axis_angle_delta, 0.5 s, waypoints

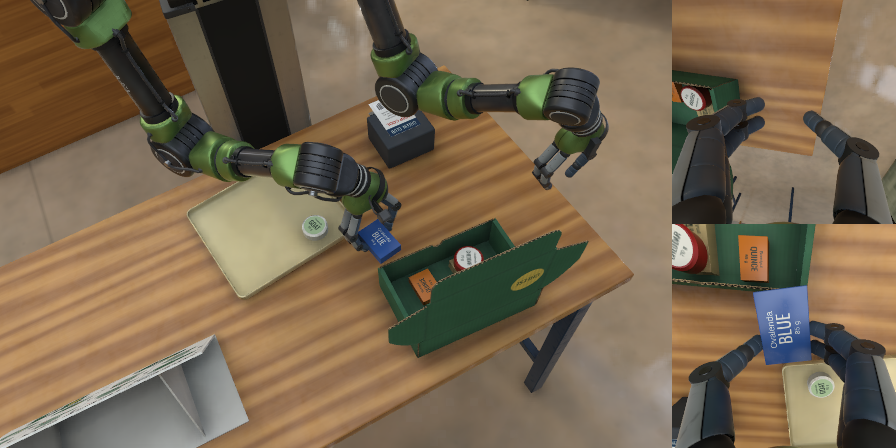R 412 128 114, 20 5 -98, 25 -97 0, 45, tips 0 -29 145, 12 33 147, -12 34 146. L 441 499 142, 1 -17 -99, -7 98 -17, 42, tips 0 31 146, 12 -29 147, -12 -29 147. Base. Camera 1009 -48 1141, -53 9 -84, 32 94 -10

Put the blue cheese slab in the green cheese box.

right position: 14.6 6.7 -1.3; rotation: 0.03 -0.12 -0.99 9.6; gripper: 3.1; thumb: 0.0 1.2 -0.2; index: 0.0 -1.5 -0.3; middle: 0.0 -0.5 -0.1
left position: 0.0 0.0 0.0; gripper: 4.2; index: 0.0 0.1 0.0; middle: 0.0 0.0 0.0
base: 0.0 0.0 0.0
